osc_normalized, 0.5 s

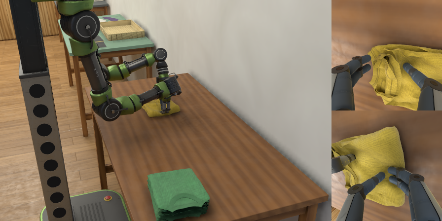R 483 44 24, 0 34 -94, -1 -94 -34, 6, tips 0 -12 145, 12 11 146, -12 11 146. L 525 177 35, 0 20 -98, 1 -98 -20, 71, tips 0 45 145, 12 -43 147, -12 -43 146. Base. Camera -49 -1675 876, 27 86 -43, 95 -31 -3

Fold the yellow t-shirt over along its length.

[0.000, 0.000, 0.000, 0.000, 0.000, 0.000, 0.88, 0.000, 0.000, 0.000, 0.000, 0.000, 0.000, 0.000, 0.000, 0.000, -0.002, 0.132, -0.006, 0.000, 0.000, 0.000, 0.08, 0.000, -0.008, 0.003, 0.000, 0.000, 0.000, 0.000, 0.000, 0.000, 0.000, 0.000, 0.000]
